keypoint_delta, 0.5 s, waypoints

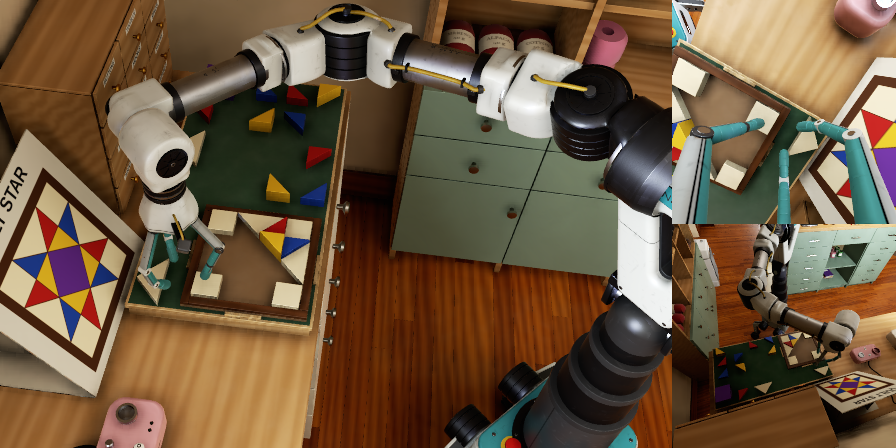R -186 1084 737, 0 100 0, -99 0 12, 52, tips 0 -40 200, 25 14 200, -25 14 199. Base. Camera 1165, 5 79 61, 100 -6 0

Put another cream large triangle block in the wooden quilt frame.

R452505507490500501510500498t500511499i497498498m503498499 B500500500
